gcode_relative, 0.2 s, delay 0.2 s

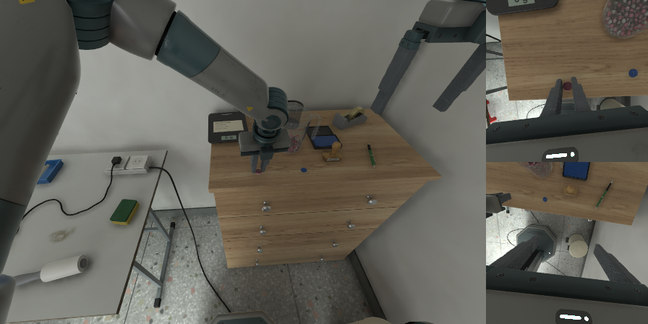R 473 -378 306, 0 0 -100, 0 -100 0, 128. L 561 -87 42, 24 2 -97, 9 -100 0, 21. Camera 136 -9 508, 70 -5 -71, -7 -100 0

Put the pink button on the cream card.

T1 G91 G1 X0.6 Y0.2 Z-0.2
T2 G91 G1 X43.5 Y12.2 Z-1.0 A0.0 B0.0 C0.0 S16.7
